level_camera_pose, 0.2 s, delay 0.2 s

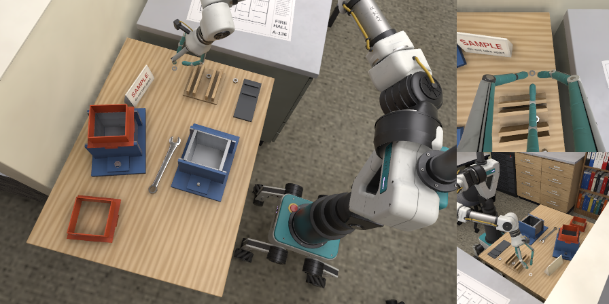R -86 915 697, -43 88 22, 70 17 69, 25, tips 0 -19 200, 16 9 199, -17 9 199. Base. Camera 987, 9 93 35, 100 -10 0
R479729424457588522570517569025t500500500i500500500m500500500 B500500500

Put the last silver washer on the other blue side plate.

R475734426476596513573509568026t500501500m501500500
